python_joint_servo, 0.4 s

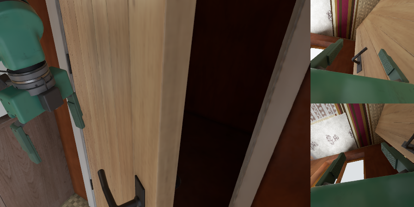R joints -43 -27 95 50 106 164 148, 324 61 1181, 0 0 -100, 0 100 0, 104. L joints 9 -61 70 111 112 152 105, 279 300 1128, 7 9 -99, 0 100 9, 104. Torso joints 466. Camera 644 94 1459, -44 71 -54, 84 54 3
right.servo_j([-0.742, -0.477, 1.660, 0.877, 1.847, 2.860, 2.589])
right.gripper.move(0.104)
left.servo_j([0.162, -1.070, 1.214, 1.940, 1.952, 2.651, 1.836])
left.gripper.move(0.104)
torso.move(0.466)

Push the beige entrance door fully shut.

right.servo_j([-0.742, -0.480, 1.684, 0.857, 1.848, 2.859, 2.591])
left.servo_j([0.049, -0.959, 1.063, 2.114, 1.866, 2.452, 1.987])
torso.move(0.463)
